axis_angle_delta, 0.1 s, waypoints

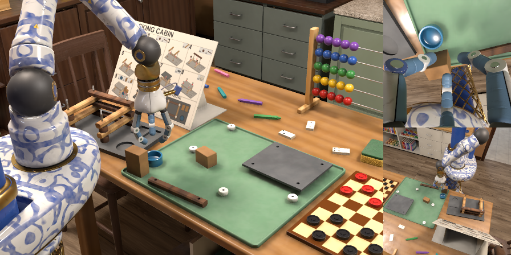R 314 -161 119, 0 1 -100, -87 -50 0, 38, tips 0 -27 146, 23 14 146, -23 13 147. Base. Camera -786 -801 840, 79 37 -48, 41 -91 -4

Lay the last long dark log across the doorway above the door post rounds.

position: -5.4 -6.8 -1.8; rotation: -0.02 0.00 -1.00 29.8; gripper: 3.8; index: 0.0 0.0 0.0; middle: 0.0 0.0 0.0
base: 0.0 0.0 0.0
